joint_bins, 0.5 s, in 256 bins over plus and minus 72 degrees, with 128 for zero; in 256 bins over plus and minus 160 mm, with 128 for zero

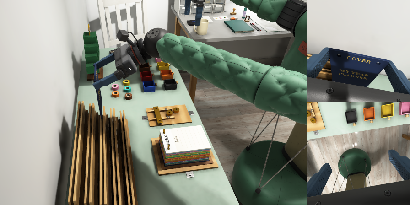R joints 107 52 -78 120 -68 106 -108, 608 -207 313, 0 0 -100, 0 -100 0, 110. L joints 104 31 -99 94 -140 59 -103, 1010 60 259, 90 -7 -44, -7 -100 0, 104. Torso joints 525. Camera 1006 752 684, -19 -76 -62, -97 24 1

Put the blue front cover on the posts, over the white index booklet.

128 128 128 128 128 128 128 255 134 127 131 119 173 139 101 232 128
